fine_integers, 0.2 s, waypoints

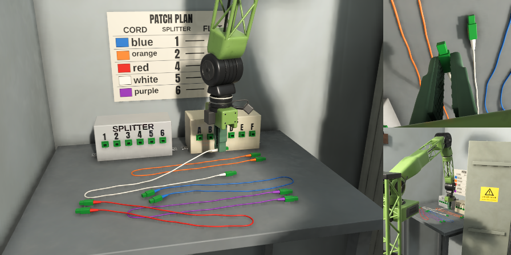R 839 -127 60, 0 0 -100, -94 34 0, 11. Base. Camera 212 545 444, 71 -63 -32, -67 -74 -1
83883,-12689,5954,18071,-25693,6,1060,0,0,0

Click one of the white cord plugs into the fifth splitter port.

85571,-10966,7412,19963,-24250,0,0,-10,-15,1
